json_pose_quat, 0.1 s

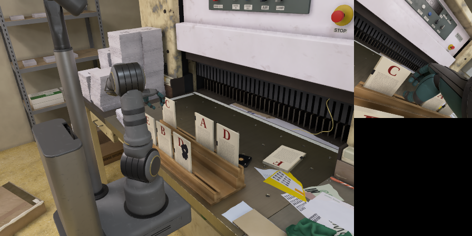R 304 317 1099, 43 7 -90, 86 -32 39, 24, tips 13 22 104, 18 58 105, 3 58 105. Base. Camera -235 -703 1565, 48 77 -42, 83 -55 -6
{"arm": {"position": [0.304, 0.317, 1.099], "rotation": [0.103, 0.788, 0.574, 0.199], "gripper": 0.024, "thumb": [0.013, 0.022, 0.104], "index": [0.018, 0.058, 0.105], "middle": [0.003, 0.058, 0.105]}, "base": [0.000, 0.000, 0.000]}

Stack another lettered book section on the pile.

{"arm": {"position": [0.279, 0.348, 1.087], "rotation": [0.157, 0.713, 0.656, 0.190], "thumb": [0.013, 0.021, 0.104], "middle": [0.004, 0.058, 0.105]}}
